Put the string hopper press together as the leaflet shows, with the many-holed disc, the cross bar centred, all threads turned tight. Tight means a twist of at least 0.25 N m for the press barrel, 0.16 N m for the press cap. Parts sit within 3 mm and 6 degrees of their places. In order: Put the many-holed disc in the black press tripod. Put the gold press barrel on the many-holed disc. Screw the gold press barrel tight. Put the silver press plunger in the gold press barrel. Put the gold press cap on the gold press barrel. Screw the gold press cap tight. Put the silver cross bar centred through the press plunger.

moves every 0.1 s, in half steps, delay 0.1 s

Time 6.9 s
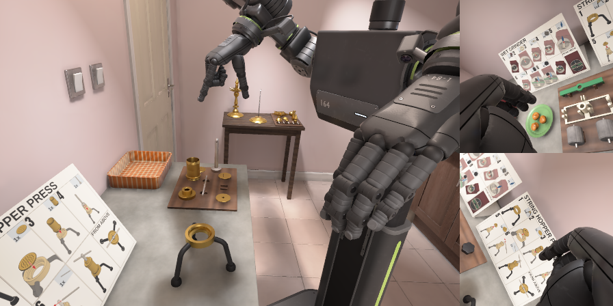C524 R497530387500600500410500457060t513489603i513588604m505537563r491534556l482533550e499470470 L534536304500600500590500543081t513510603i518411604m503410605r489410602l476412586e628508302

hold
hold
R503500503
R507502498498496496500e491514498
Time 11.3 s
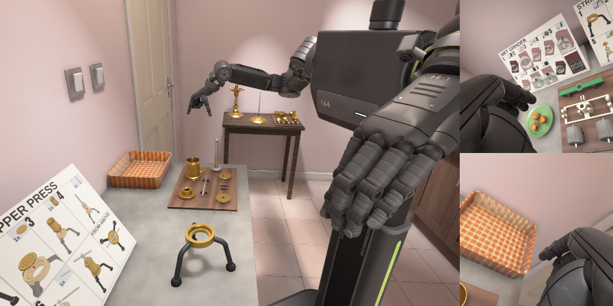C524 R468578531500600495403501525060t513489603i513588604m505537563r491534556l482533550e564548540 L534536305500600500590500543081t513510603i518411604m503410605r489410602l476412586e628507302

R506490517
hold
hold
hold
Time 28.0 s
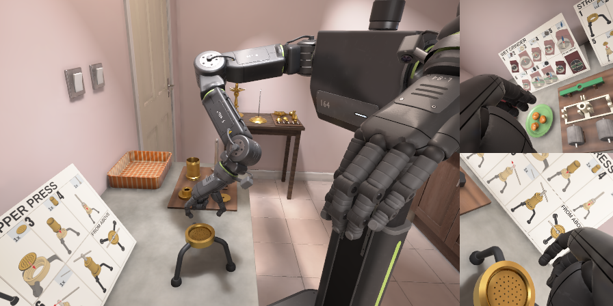C524 R487611396500600500401500483041t513503598i513576599m505536563r492534555l482532550e486527461 L534536304500600500590500543081t513510603i518411604m503410605r489410602l476412586e628507302

Rt502489504i506510504m500544538
Rt501493501i505504501m501548523
Rt499496499i503503500m501532506
Rm501516500
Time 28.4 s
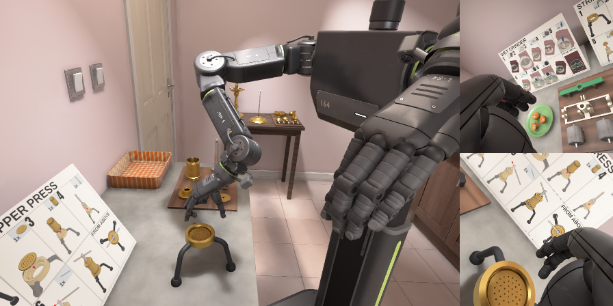C524 R487611396500600500401500483080t514491604i519587604m505580606r492534555l482532550e486528461 L534536304500600500590500543081t513510603i518411604m503410605r489410602l476412586e628507302

Rm500506500
hold
hold
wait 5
R497500530500492500500t500506502i500496501m500496500
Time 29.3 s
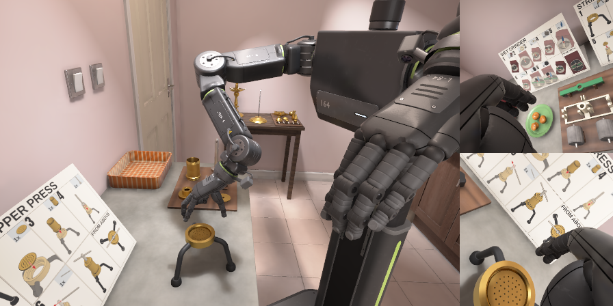C524 R487611396500600500401500483080t512489603i519589604m505589605r492534555l482532550e486528461 L534536304500600500590500543081t513510603i518411604m503410605r489410602l476412586e628507302

R490502561500482500500m500495500
R482504597500472500500i500495501
R477506620499466499500t500503501i500499500m501500500
R479508633499464499500t500510501i500496501m500497500l500500499e520496668
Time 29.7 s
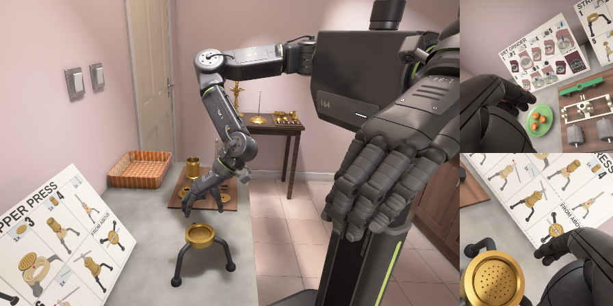C524 R485611404500600500403500475078t512495605i519585605m505585605r492534555l482532550e485526470 L534536304500600500590500543081t513510603i518411604m503410605r489410602l476412586e628507302

R479508635499462499500t500501500i501499500m500498500l500501500e542508685
R478508637500462500500t500506501i500497501m500496500e565516690
R476508638500460500500t501514501i500492501m500492500r500500498l500500498e584514678
R475508640500460500500t500497499i500500499m500500499r500499500l500499500e593500659
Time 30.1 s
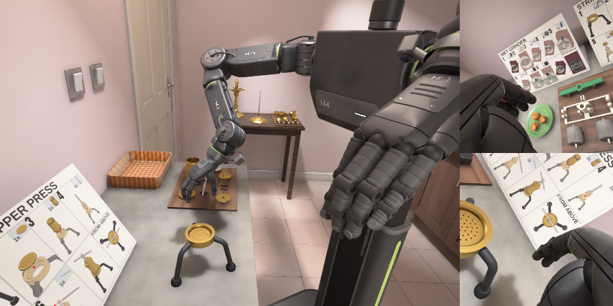C524 R481613426501600500411500455070t512499605i520582606m505583605r492534555l482533550e490526499 L534536305500600500590500543081t513510603i518411604m503410605r489410602l476412586e629507302

R475508640500460500500m500502500e596490635
R475508640499462501500l500500501
R476508636500462500500
R480508625500464500500i500501500e572480566
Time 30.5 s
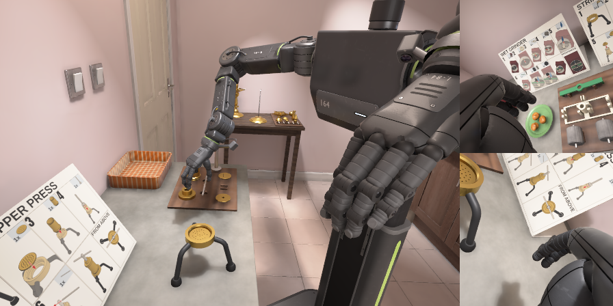C524 R476614452501600500426500433072t512497605i520582605m505582605r492533555l482532550e509524527 L534536305500600500590500543081t513510603i518411604m503410605r489410602l476412586e628507302

R481506613500468500500
R482504600499472501500
R481502586499476501500
R483502574500478503500
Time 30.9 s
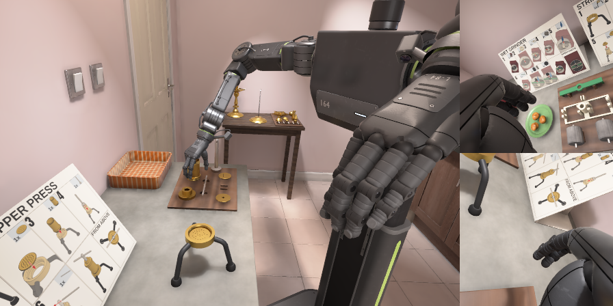C524 R473616469501600500438501422073t512497604i520583605m505583605r492533555l482533550e517521533 L534536305500600500590500543081t513510603i518411604m503410605r489410602l476412586e628507302

R486502566501480501500
R487504570500480500500
R485506590500474500500
R482506611497466500500
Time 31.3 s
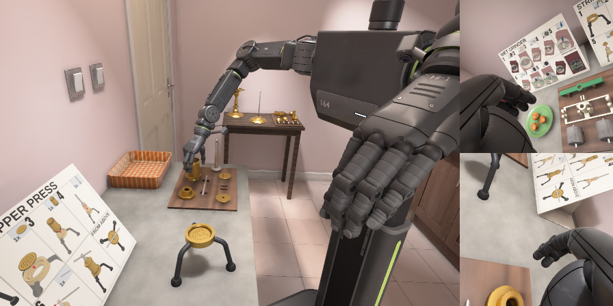C524 R470616481501600501447501415073t512496604i520583605m505583605r492533555l482533550e521520536 L534536305500600500590500543081t513510603i518411604m503410605r489410602l476412586e628507302

R477504626497462500500
R473504627496460502500
R474504620499464501500e479514484
R478504604500468503500e475520480
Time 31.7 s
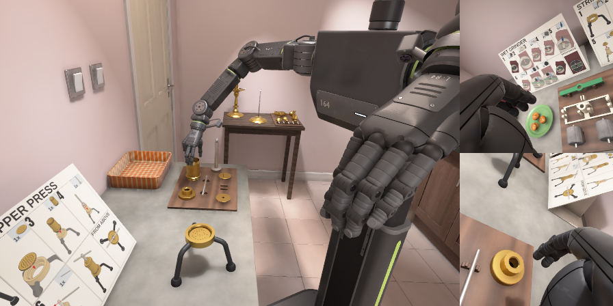C524 R467618501501600500465501406073t512496604i520583605m505583605r492533555l482533550e522521537 L534536305500600500590500543081t513510603i518411604m503410605r489410602l476412586e628507302

R484504583501474501500e479520481
R491502560501482501500
R499502534500490500500
hold
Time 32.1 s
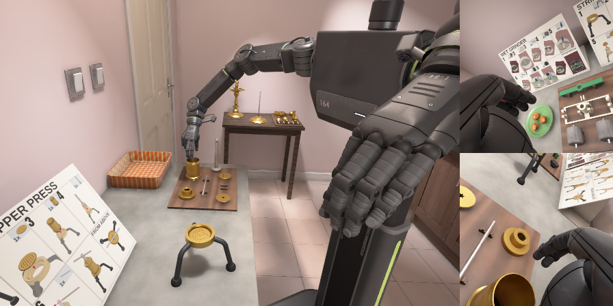C524 R463618517500600500482500402073t512496604i520583605m505583605r492533555l482533550e517524534 L534536305500600500590500543081t513510603i518411604m503410605r489410602l476412586e628507302

hold
hold
R501502499
R498514490501500501500
R496530483
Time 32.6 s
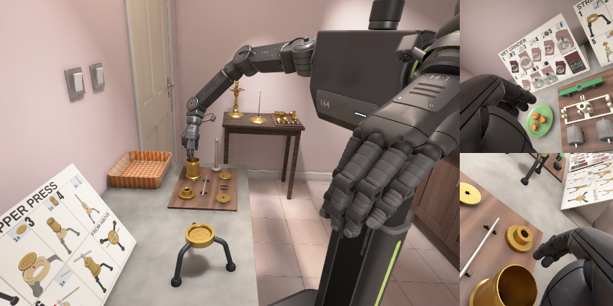C524 R463619518500600500483500401073t512496604i520583605m505583605r492533555l482533550e517525533 L534536305500600500590500543081t513510603i518411604m503410605r489410602l476412586e628507302

R498544482501498501500
R500552489
R503548494
R504542498
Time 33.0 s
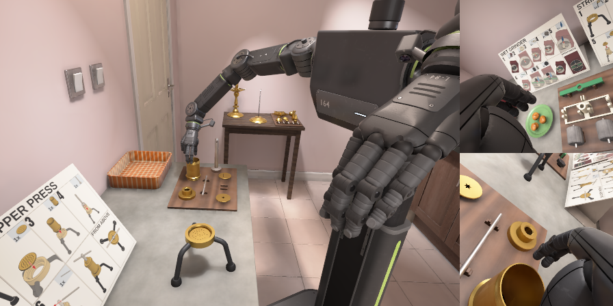C524 R462625516500600500484500401073t512496604i520583605m505583605r492533555l482533550e515529531 L534536305500600500590500543081t513510603i518411604m503410605r489410602l476412586e628507302

R503526500
hold
hold
Rt500503500i500496500m500497500
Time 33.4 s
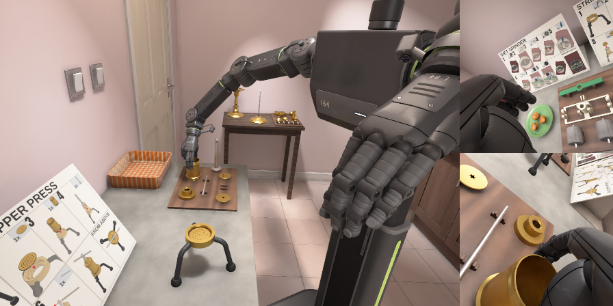C524 R463631516500600500484500401073t512497604i520582605m505583605r492533555l482533550e514535529 L534536305500600500590500543081t513510603i518411604m503410605r489410602l476412586e628507302

Rt500505500i500494500m500495500
Rt500505500i500494500
Rt500505500i500494500m500495500
Rt500505500i500494500m500495500
Rt500505500i500494500m500495500
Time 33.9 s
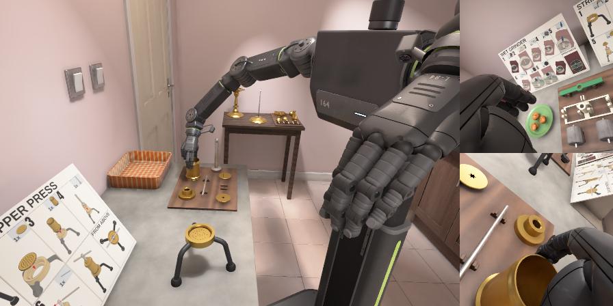C524 R463631515500600500484500401060t513503604i520575605m505577605r492533555l482533550e514535529 L534536305500600500590500543081t513510603i518411604m503410605r489410602l476412586e628507302

Rt500505500i500494500m500495500
Rt500505500i500499500m500495500
Rt500499500m500495500
Rt500506500i500496500m500498499
Rt501519499i499489500m500492499r500501499l501500498
Rt502531495i499484499m500487497r500500497
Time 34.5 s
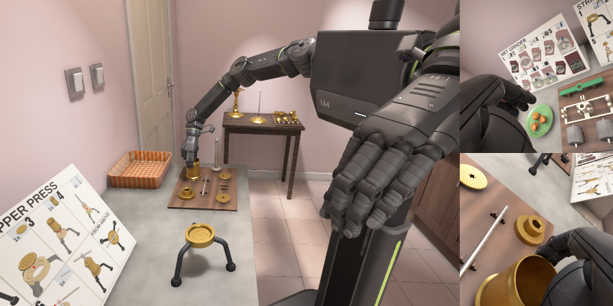C524 R463631515500600500484500401053t512506604i520572605m505572605r492533555l482533550e514534529 L534536305500600500590500543081t513510603i518411604m503410605r489410602l476412586e628507302

Rt502533493i499482498m500485497
Ri499482498m500484497r500500498l501500498
Ri498481498r500500498
Rr500500498l500500498
Rm499484496r500500498l500500498
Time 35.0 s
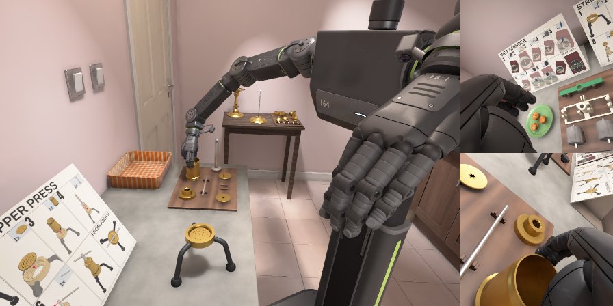C524 R463631515500600500484500401050t512508605i520572605m505571605r492533551l483533546e514534529 L534536305500600500590500543081t513510603i518411604m503410605r489410602l476412586e628507302

hold
Rt503532492r500500498l500500498
hold
R503494500
R503470500500494500500t503532493r499501499l500501499e512486514
R504442496500486500500
R506420470500476500500
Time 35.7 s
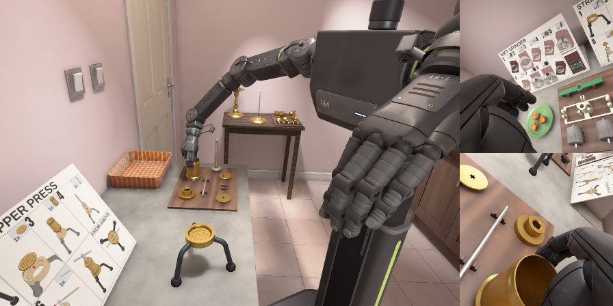C524 R463629515500600500485500401050t512508605i520571605m505571605r492534548l482533544e516533531 L533536305500600500590500543081t513510603i518411604m503410605r489410602l476412586e628507302

R513414436500470500500
R517428402500466500500r500501499l500501499
R520446380500466500500
R520460369500466500500
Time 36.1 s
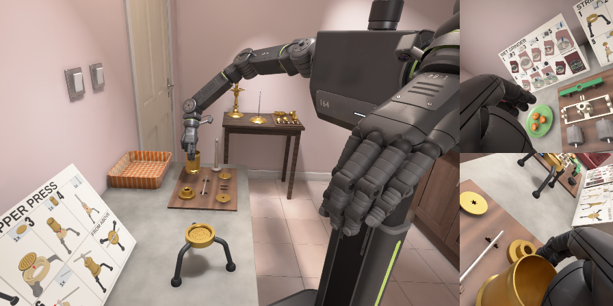C524 R465617505500600501502501400050t512508605i520571605m505571605r491535548l482534543e518526534 L534536305500600500590500543081t513510603i518411604m503410605r489410602l476412586e628507302

R521466365497468500500
R523468366497468500500
R524468364497468500500
R524466367500468500500
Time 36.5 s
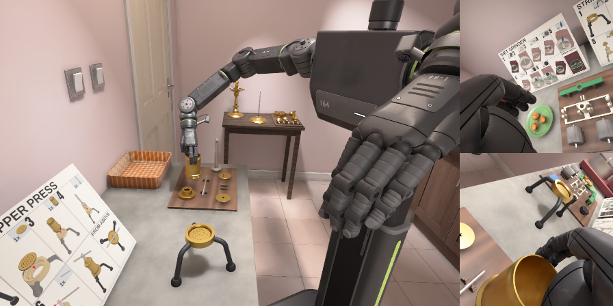C524 R467612485500600501519501402050t512508605i520571605m505571605r492535547l482535543e516526532 L534536305500600500590500543081t513510603i518411604m503410605r489410602l476412586e628507302

R524466364500468500500e453516457
R523466366500466500500
R523468366499466499500
R523468366499466499500
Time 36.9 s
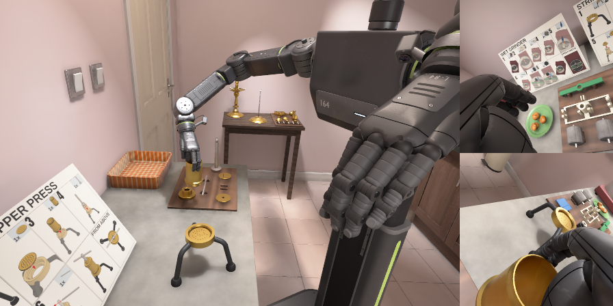C524 R471607463500600501537501407050t512508605i520571606m505571605r492535547l482535543e509529526 L534536305500600500590500543081t513510603i518411604m503410605r489410602l476412586e628507302

R523468366497468500500
R524468367499468501500
R524468367499468501500
R524468367500468500500e445514395
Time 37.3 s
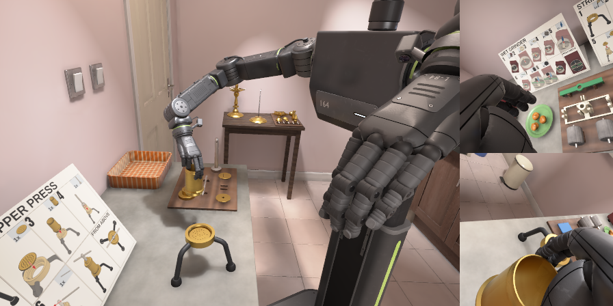C524 R474602437500600501557501418050t512508605i520571606m505571605r492535547l482535543e498534510 L534536305500600500590500543081t513510603i518411604m503410605r489410602l476412586e628507302

R523468366499468499500e447506386
R523468366499468499500e451498379
R523472369499468501500e461498377
R522480382499468501500e471502378
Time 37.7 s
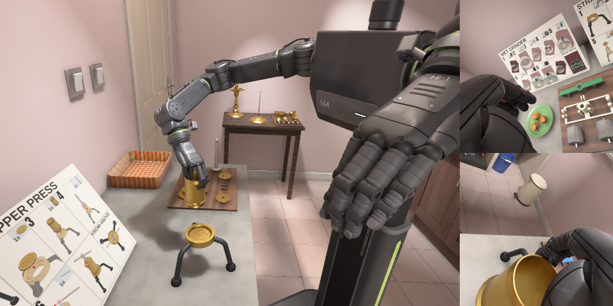C524 R478598415501600501571500430050t512508605i520571606m505571605r492535547l482535543e489535491 L534536304500600500590500543081t513510603i518411604m503410605r489410602l476412586e628507302

R520492399499470501500e482508386
R514510431499476501500e492514411
R510524463499482501500e499518439
R505522488
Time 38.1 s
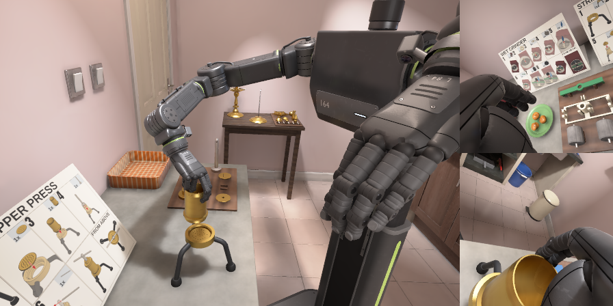C524 R480598398500600501582500442050t512508605i520571606m505571605r492535547l482535543e487537475 L534536304500600500590500543081t513510603i518411604m503410605r489410602l476412586e629507302

hold
R501500501
hold
hold
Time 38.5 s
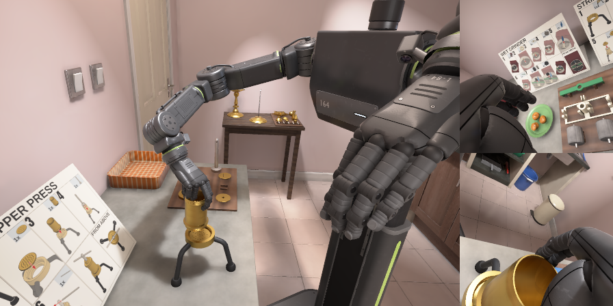C524 R481600397500600500583500445050t512508605i520571606m505570605r492535547l482535543e487538474 L534536304500600500590500543081t513510603i518411604m503410605r489410602l476412586e629508302

hold
R511506497503500497500
R518514492504500496500
R520522493t502532493m501485497r500501500
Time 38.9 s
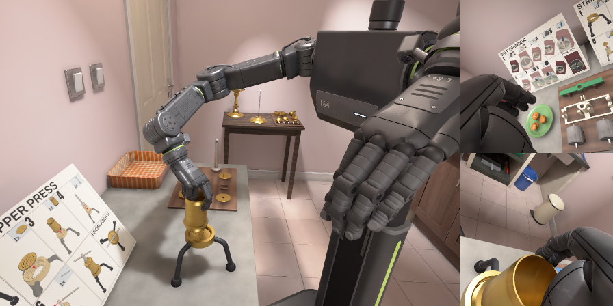C524 R481601396500600501583500445050t512508605i520571606m505571605r492535547l482535543e487538472 L534536304500600500590500543081t513510603i518411604m503410605r489410602l476412586e629508302

R511522497
R507520501
R503516503
hold
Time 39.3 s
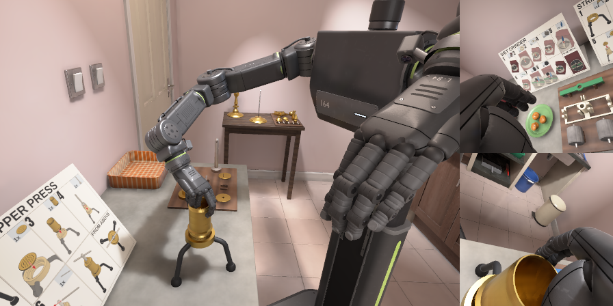C524 R483605395502600502583500445050t512508605i520571606m506571605r492536547l482535543e488541471 L534536304500600500590500543081t513510603i518411604m503410605r489410602l476412586e629508302

hold
hold
R502500504499544501500t503530494i498484498m500486497
R503500506497590503500t502525496i498486498m500488498e502490578
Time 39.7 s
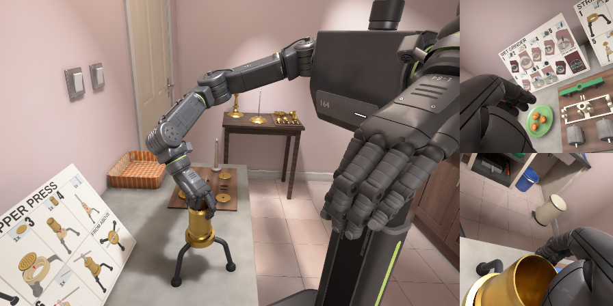C524 R483606395501600502583500444050t512508604i520571606m506571605r492536547l482535543e488541472 L534536304500600500590500543081t513510603i518411604m503410605r489410602l476412586e629507302

R503498506497622506500t502522497i498488499m499490499
R505498507497630503500t502519498i499489499m499491499
R506498505497626500500t503518498i499490499m500492499e507486563
R507498504496622499500t503516498e521526551
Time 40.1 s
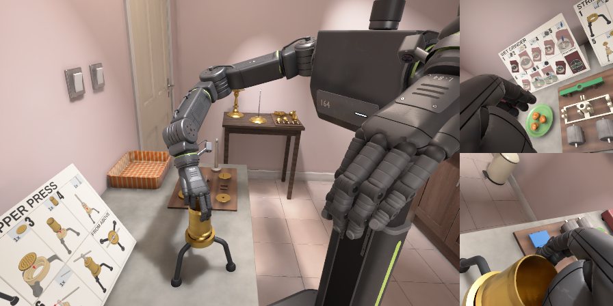C524 R483606396499600502531502405051t511508604i520572605m505572606r492536547l482535543e489537486 L534536304500600500590500543081t513510603i518411604m503410605r489410602l476412586e629507302

R507498501497622500500t504515499e531560537
R504498501497630500500m500492499
R503500500497638503500t503508500i500495500m500495500
R501500501497644503500t501501500i500499500m500499500
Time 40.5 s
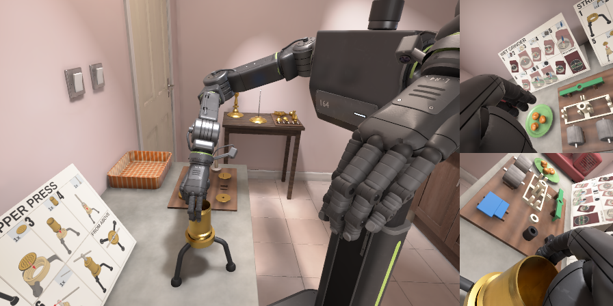C524 R483606396502600502461502408051t510508604i520572605m505572605r492536547l482535543e494548490 L533536304500600500590500543081t513510603i518411604m503410605r489410602l476412586e629507302

R501498501499624504500t500499500i500501500m500501500e525568447
R501498501499582504500t500498500i500501500m500501500
R501498501500518503500t501498500i500502500m500501500
R500500503501450501500t501497500i500502500m500502500
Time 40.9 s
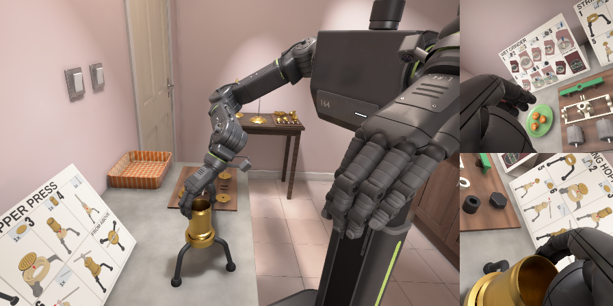C524 R484606396501600500416501446055t509506604i520574605m505574606r492536547l482535543e497556485 L534536304500600500590500543081t513510603i518411604m503410605r489410602l476412586e629507302

R502500504500398500500t501495500i500504500m500505500r500499502l500499502e478444545
R502500507500370500500t502496500m500504500r500499503l500499504
R502498507499362499500i500501500m500501500
R499494504496366499500t502500500r500499505e463414496
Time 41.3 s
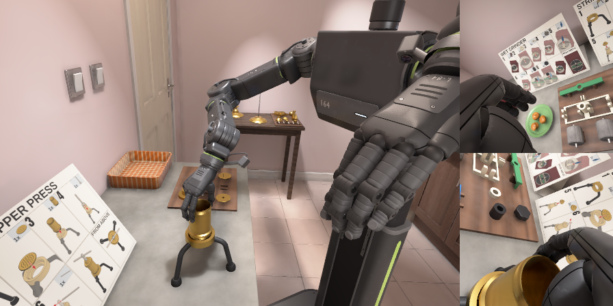C524 R484607396501600502445502416063t510502604i520577605m505578606r492535549l482534544e495550489 L534536305500600500590500543081t513510603i518411604m503410605r489410602l476412586e628507302

R493492502496374499500l501498503
R492492500496376499500r500499504l501499503
R496492499496374499500t500503500i500496500m500498499r500500503l500500503
R500494500496368496500t500505500i500494500m500495499
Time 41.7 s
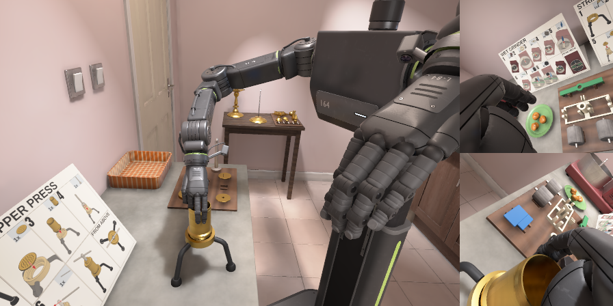C524 R483607397499600503526503404063t512502604i520577605m505577606r492534554l482532549e489539485 L534536304500600500590500543081t513510603i518411604m503410605r489410602l476412586e628507302

R503494500496366496500t500505500i500494500m500495500l500500501
R503494500496398496500t500505500i500499500m500500501e496508418
R503494500497448497500t500501500i500498500m500499500
R501496501499520499500t500506500i500497500m500497499r500500499l500500499
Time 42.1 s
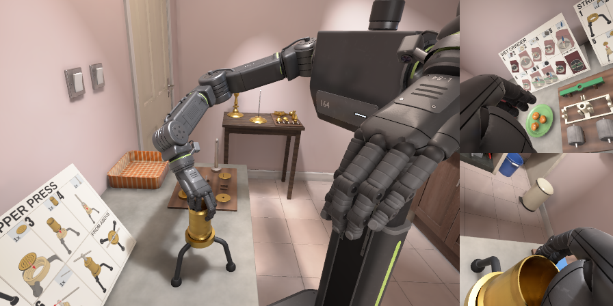C524 R483606396500600501578501438055t513506604i520573605m505574605r492534556l482533550e489541475 L534536304500600500590500543081t513510603i518411604m503410605r489410602l476412586e629507302

R503500503500580500500t500512499i499494500m500494499r500500497l501500498
R502500504501616501500t500515499i499493500m500494499e502482581
R502500504500630500500t502514499l501500498
R503498503499628499500t503514499i499491500m500492499r500500498l501500498e504480561
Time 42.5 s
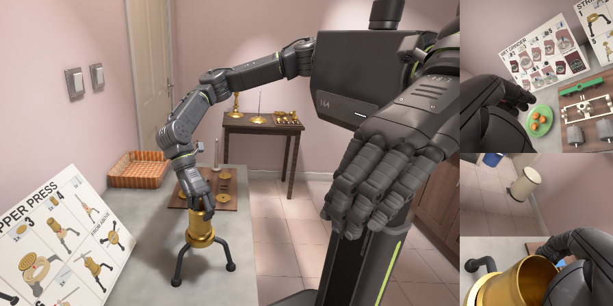C524 R483606396499600501558501419052t512507604i520572605m505573605r492534553l482533548e489540481 L534536304500600500590500543081t513510603i518411604m503410605r489410602l476412586e629507302

R507498501496622499500i499490500r500500498e519522553
R506500500497622500500r500500498l500500498
R503498500496630502500
R501498501497638503500t502508500i500494500m500495500
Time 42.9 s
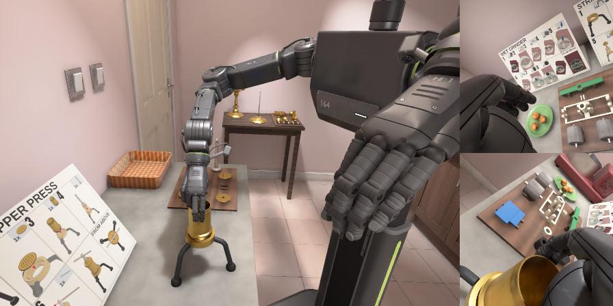C524 R484606396501600502482503402052t511508604i520572605m505573605r492534551l483533546e492544490 L534536304500600500590500543081t513510603i518411604m503410605r489410602l476412586e628507302

R500498500497644503500t501501500i500499500m500499500r500500501l500500501
R500498500497628503500t500499500i500501500m500501500
R500498500497588503500t500498500i499501500m500501500
R501498501499528504500t500498500i499502500m500502500
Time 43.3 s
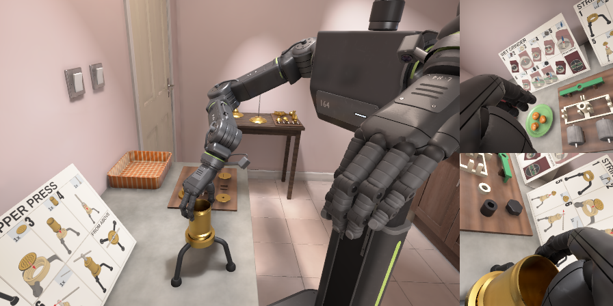C524 R484606396502600501424502436054t511507604i521573605m505574605r492534552l482533546e496554487 L534536304500600500590500543081t513510603i518411604m503410605r489410602l476412586e628508302

R500498503500456503500t500497500i500503500m500502500
R502498504500402500500t501496500i500504500m500503500
R502498507499372499500t501496500m500501500r500500501l500500501e472426545
R502496507499362499500i500501500r500500502
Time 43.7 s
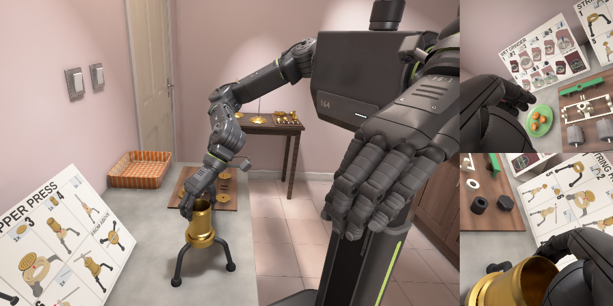C524 R484607395501600502429502430060t511504604i520576605m505576605r492534552l482533547e496554487 L534536304500600500590500543081t513510603i518411604m503410605r489410602l476412586e628507302

R499496504496366499500t501499500l500500501
R494494503496372499500r500500502l500500501
R494494500496374499500l500500501
R496492499494370497500t500503500i500497500m500497500r500500502l500500502e485492440
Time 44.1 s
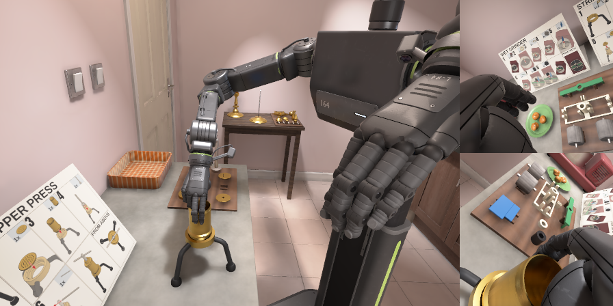C524 R484607397500600503499503400063t512501604i520577605m505577605r492534554l482533548e491541489 L534536304500600500590500543081t513510603i518411604m503410605r489410602l476412586e628507302

R499492499494364497500t500506500i500494500m500495500e489510417
R501492499494366495500e493512401
R504494498496400496500t500505500i500499500m500500501
R504494501497444497500t500502500i500498500m500499500
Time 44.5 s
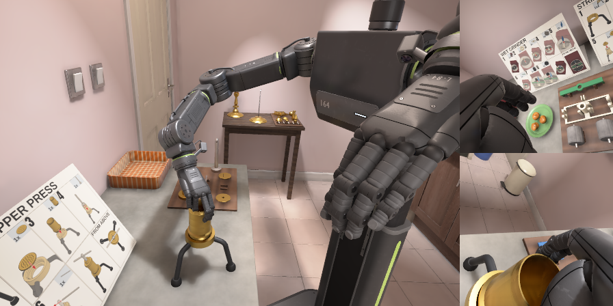C524 R483606396500600501574501433055t513506604i520574605m505574605r492534556l482533550e489541475 L534536304500600500590500543081t513510603i518411604m503410605r489410602l476412586e629507302

R503496503499478499500t500507500i500496500m500497500r500500498l500500499
Rt500513499i499494500m500494499r500500497l501500498
R501498501t500514499i499494500m500494499
Rt500515499i499492500m500493499r500500497l501501498
